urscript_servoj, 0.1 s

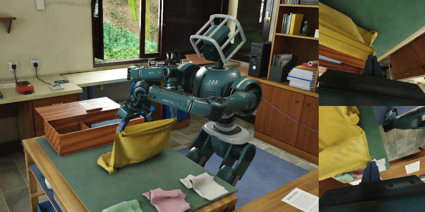R joints 95 20 -75 115 95 -85 17, 347 43 236, 7 32 -94, -98 19 -1, 2. L joints 92 17 -75 55 94 -79 -32, 639 51 233, 22 -41 -89, 93 35 6, 3. Torso joints 344. Base. Camera 1245 1151 764, -56 -76 -32, -81 58 3
servoj([1.6629, 0.3451, -1.3102, 1.9999, 1.6650, -1.4785, 0.3023]) # right
rq_move(251) # right
servoj([1.6124, 0.2930, -1.3093, 0.9662, 1.6433, -1.3753, -0.5543]) # left
rq_move(249) # left
set_torso([0.344])
set_base([0.000, 0.000, 0.0000])

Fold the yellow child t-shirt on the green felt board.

servoj([1.6205, 0.2585, -1.3731, 1.9461, 1.5954, -1.4438, 0.2865]) # right
rq_move(253) # right
servoj([1.5937, 0.3175, -1.3616, 0.9554, 1.6367, -1.3935, -0.6507]) # left
rq_move(248) # left
